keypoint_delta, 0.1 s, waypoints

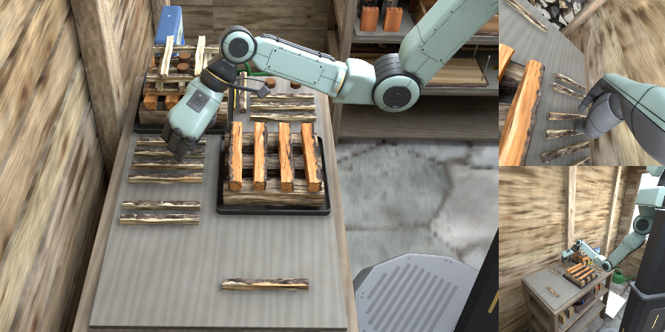R -133 909 1011, -29 94 17, -51 0 -86, 11, tips 19 35 149, 21 77 150, 8 52 89, -13 48 80. Base. Camera 1015, 1 69 73, 100 -1 0

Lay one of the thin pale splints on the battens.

R480521506471495484487495477t500501500i500500500m500500500r500500500
